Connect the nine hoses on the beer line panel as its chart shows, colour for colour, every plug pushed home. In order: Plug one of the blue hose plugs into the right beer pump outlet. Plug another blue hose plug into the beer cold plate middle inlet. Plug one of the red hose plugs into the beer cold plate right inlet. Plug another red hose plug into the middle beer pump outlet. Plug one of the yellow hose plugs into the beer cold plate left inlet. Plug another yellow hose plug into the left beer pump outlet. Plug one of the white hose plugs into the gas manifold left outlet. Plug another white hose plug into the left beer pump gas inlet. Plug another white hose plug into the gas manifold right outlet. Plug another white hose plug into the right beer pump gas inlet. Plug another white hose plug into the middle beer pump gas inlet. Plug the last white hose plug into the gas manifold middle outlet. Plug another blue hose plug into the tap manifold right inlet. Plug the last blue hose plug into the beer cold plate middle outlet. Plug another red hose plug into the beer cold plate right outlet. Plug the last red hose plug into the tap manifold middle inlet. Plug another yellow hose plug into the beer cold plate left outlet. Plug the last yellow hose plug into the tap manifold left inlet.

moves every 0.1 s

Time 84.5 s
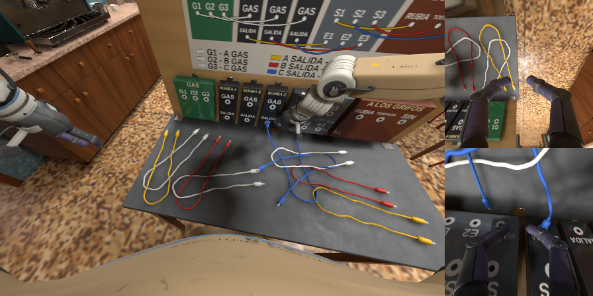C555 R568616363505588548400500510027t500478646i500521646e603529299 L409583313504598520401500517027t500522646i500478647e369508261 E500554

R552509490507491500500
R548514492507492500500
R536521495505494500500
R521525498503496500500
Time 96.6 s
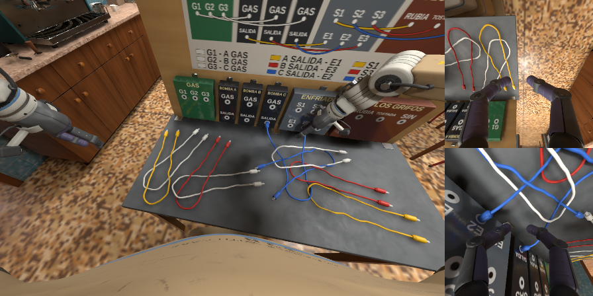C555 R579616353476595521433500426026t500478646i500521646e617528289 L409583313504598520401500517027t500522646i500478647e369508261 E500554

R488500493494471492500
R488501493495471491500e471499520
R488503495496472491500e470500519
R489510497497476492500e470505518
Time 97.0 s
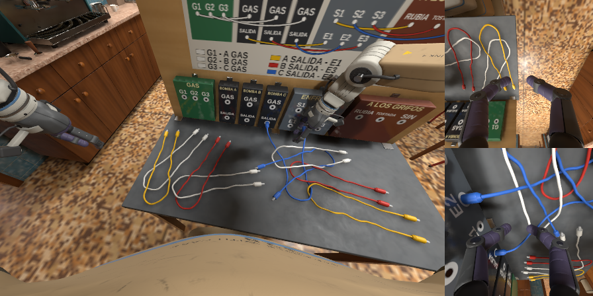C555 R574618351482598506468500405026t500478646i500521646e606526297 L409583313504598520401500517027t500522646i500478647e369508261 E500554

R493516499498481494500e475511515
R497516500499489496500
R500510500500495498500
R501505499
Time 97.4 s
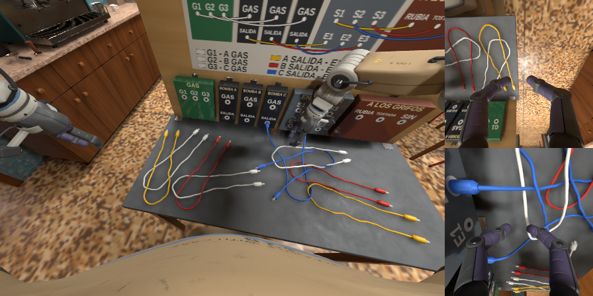C555 R573624351486599502483499402026t500478646i500521646e598530301 L409583313504598520401500517027t500522646i500478647e369508261 E500554

R501501499
hold
hold
R500501496500497500500
R500504492500493500500
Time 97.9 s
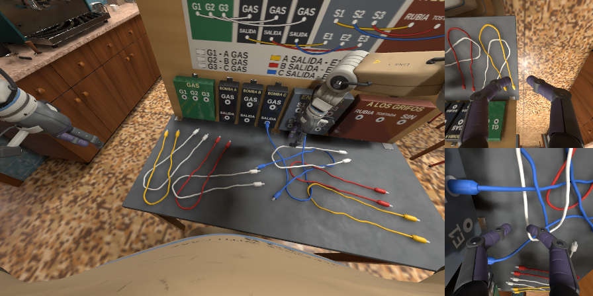C555 R573625351486599502484500401026t500478646i500521646e598530301 L409583313504598520401500517027t500522646i500478647e369508261 E500554

R499509489501489500500
R499513488501488500500e505512500
R500516491500492500500
R500516495
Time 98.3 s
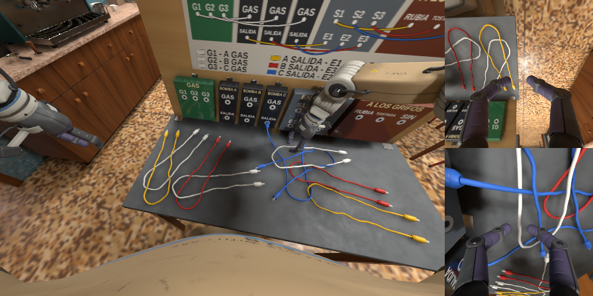C555 R572630347486599500499500400026t500478646i500521646e600534301 L409583313504598520401500517027t500522646i500478647e369508261 E500554

R500511498500499500500
R500505499
hold
hold
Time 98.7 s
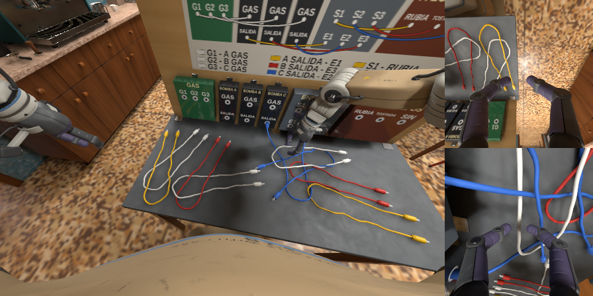C555 R572634347486599500500500400026t500478646i500521646e599536301 L409583313504598520401500517027t500522646i500478647e369508261 E500554

hold
Rt500505500i500496500
R500499499
Rt500505500i500496500
Rt500505500i500495500
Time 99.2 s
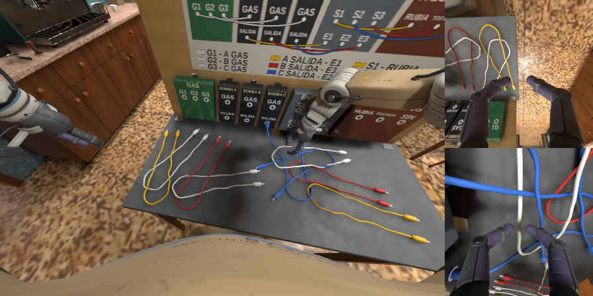C555 R572634347486599500500500400018t500483646i500518646e599536301 L409583313504598520401500517027t500522646i500478647e369508261 E500554

Rt500505500
Rt500505500i500495500
Rt500505500i500495500
Rt500505500i500495500
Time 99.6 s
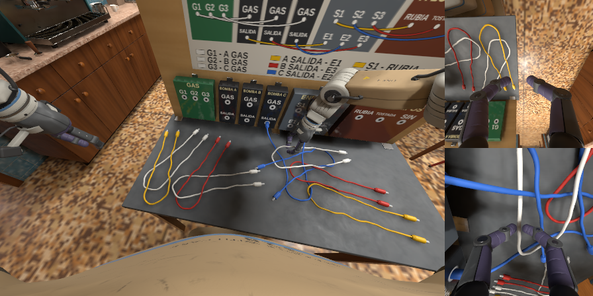C555 R572634347486599500500500400007t500489646i500513646e599536301 L409583313504598520401500517027t500522646i500478647e369508261 E500554

Rt500505500i500495500
Rt500505500i500495500
Rt500503500i500495500
Ri500498499
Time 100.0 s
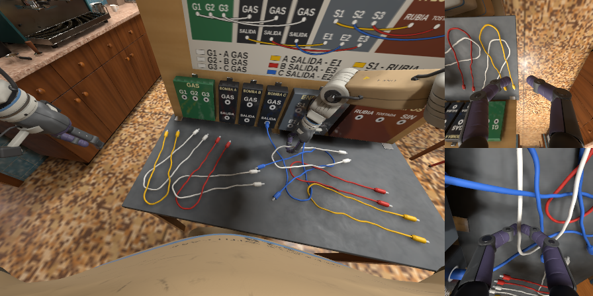C555 R572634347486599500500500400000t500494646i500508647e599536301 L409583313504598520401500517027t500522646i500478647e369508261 E500554

Rt500504498i500494497
Rt500505498i500494497
Ri500494498
R501499498
hold
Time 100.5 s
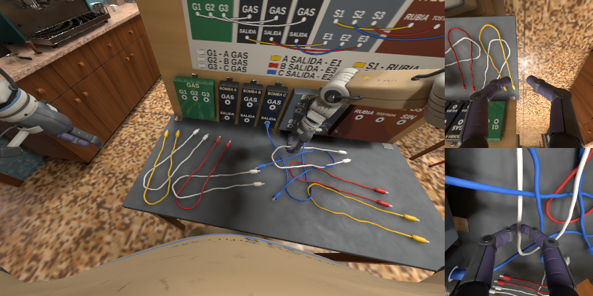C555 R572634347486599500500500400000t500495646i500508647e599536301 L409583313504598520401500517027t500522646i500478647e369508261 E500554

hold
Rt500503498
Ri500495498
R499496499
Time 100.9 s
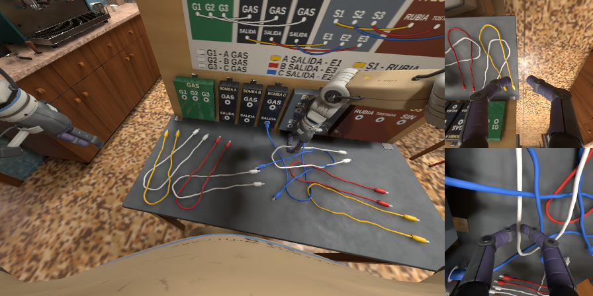C555 R572634347486599500500500400000t500495646i500508647e599536301 L409583313504598520401500517027t500522646i500478647e369508261 E500554

R497491498500501500500
R494484498
R491478499500502501500t500508496i500488494
R483476499500503501500t500519490i500473484
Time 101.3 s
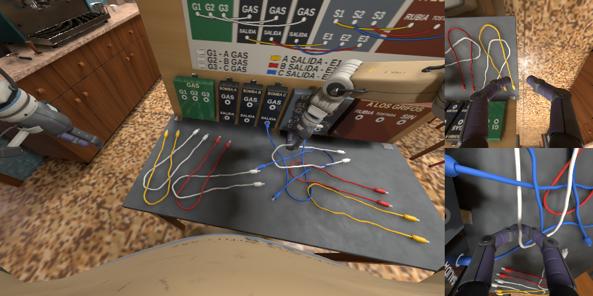C555 R570629347486599500498500400000t500495645i500507646e600533301 L409583313504598520401500517027t500522646i500478647e369508261 E500554

R474475500500503501500t500527482i500462471
R467479501500503501500t500528481i500460470
R463483502500503502500
R461487502500503503500
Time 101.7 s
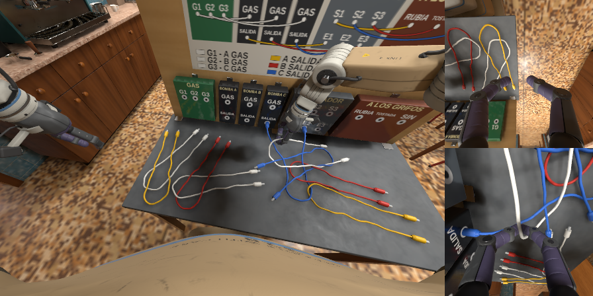C555 R555619348484599501493500400000t500497645i500507646e594529303 L409583313504598520401500517027t500522646i500478647e369508261 E500554

R461489503500503503500
R460489503500504503500
R460489503500504503500
R461489504501504503500
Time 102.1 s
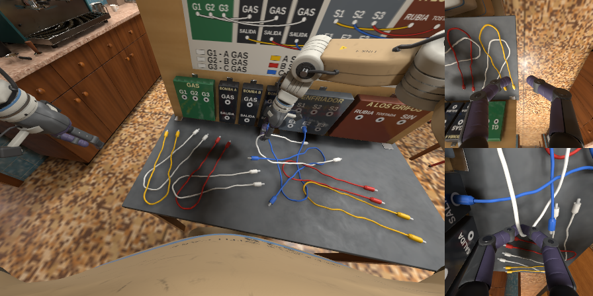C555 R537615350480598502487500401000t500497645i500507646e584529306 L409583313504598520401500517027t500522646i500478647e369508261 E500554

R464490504501503503500
R468491503501503503500
R473492502501503503500
R480493501
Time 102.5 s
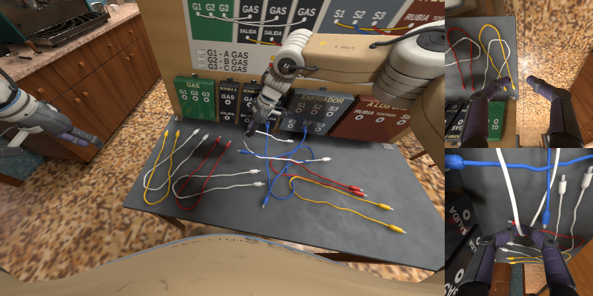C555 R524612351477597504483500401000t500497645i500507646e575529307 L409583313504598520401500517027t500522646i500478647e369508261 E500554

R486495501
R492496500500501501500
R497497499
hold
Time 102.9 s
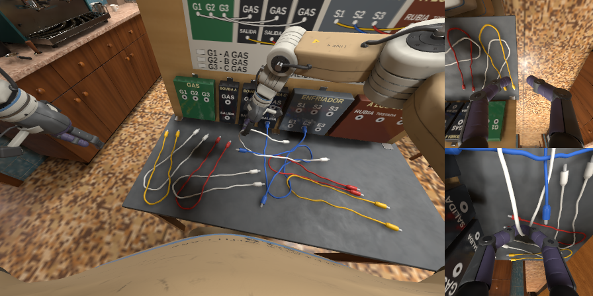C555 R521611352476597504482500402000t500497645i500507646e571529307 L409583313504598520401500517027t500522646i500478647e369508261 E500554

hold
hold
hold
hold
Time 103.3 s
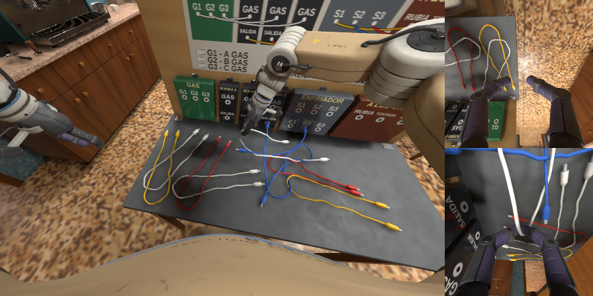C555 R521611352476597504482500402000t500497645i500507646e571529307 L409583313504598520401500517027t500522646i500478647e369508261 E500554

hold
R502499498
hold
hold
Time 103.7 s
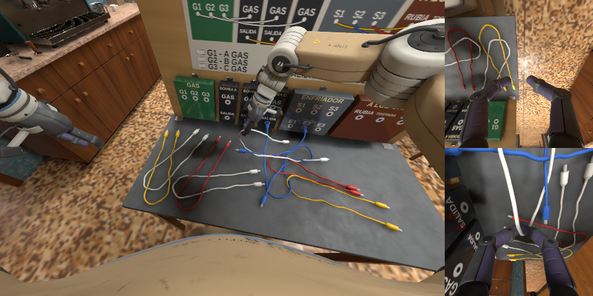C555 R521611352476597504482500402000t500497645i500507646e571529307 L409583313504598520401500517027t500522646i500478647e369508261 E500554

hold
hold
hold
hold
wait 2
